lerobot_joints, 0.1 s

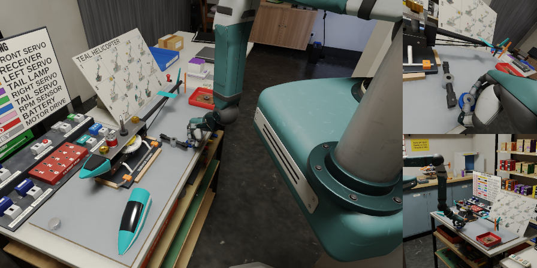R joints -27 78 106 -43 24, 477 248 17, -4 26 -97, 99 15 0, 13, tips 18 26 106, 18 65 108, 6 44 72. Torso joints 873. Base. Camera -188 359 604, 76 -17 -63, -18 -98 5
{"j1.pos": -27.5, "j2.pos": 77.9, "j3.pos": 105.6, "j4.pos": -42.9, "j5.pos": 24.2, "grip.pos": 13, "thumb_x.pos": 17.7, "thumb_y.pos": 26.3, "thumb_z.pos": 106.3, "index_x.pos": 17.9, "index_y.pos": 64.6, "index_z.pos": 107.7, "middle_x.pos": 6.1, "middle_y.pos": 43.8, "middle_z.pos": 72.3, "t1.pos": 873.1, "forward.pos": 0.0, "left.pos": 0.0, "turn_left.pos": 0.0}

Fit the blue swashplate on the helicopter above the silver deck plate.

{"j1.pos": -27.4, "j2.pos": 78.0, "j3.pos": 105.5, "j4.pos": -42.8, "j5.pos": 24.2, "grip.pos": 0, "thumb_x.pos": 17.0, "thumb_y.pos": 29.6, "thumb_z.pos": 105.0, "index_x.pos": 18.7, "index_y.pos": 58.5, "index_z.pos": 105.1, "middle_x.pos": 6.1, "middle_y.pos": 43.8, "middle_z.pos": 69.4, "t1.pos": 873.1, "forward.pos": -0.1, "left.pos": 0.0, "turn_left.pos": 0.0}
